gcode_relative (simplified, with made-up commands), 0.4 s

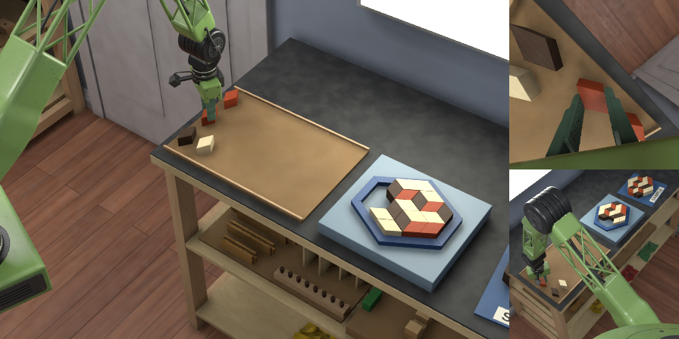R 755 233 32, 0 0 -100, 17 99 0, 31. Base. Camera 39 -1288 1485, 34 62 -70, 85 -52 -4

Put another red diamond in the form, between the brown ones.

G91 G1 X13.2 Y-38.9 Z54.4 A0.0 B-0.1 C-2.6 S21.4
